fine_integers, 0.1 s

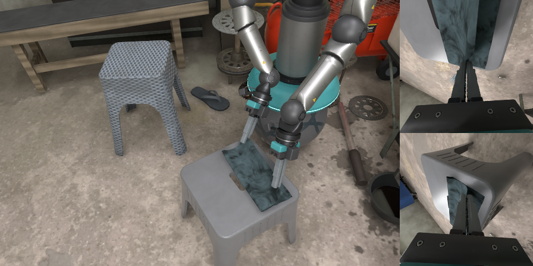R 374 45 335, 65 9 -75, -75 25 -62, 2. L 463 235 350, 43 17 -89, -88 28 -37, 2. Camera 962 473 1158, -45 -51 -73, -69 72 -8
37435,4527,33475,-15569,19360,-4842,186,46281,23519,35036,-16403,21182,-1860,217

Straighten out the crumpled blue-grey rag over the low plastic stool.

36567,4859,32772,-15586,19315,-4921,0,45796,23836,34643,-16402,21278,-1573,279
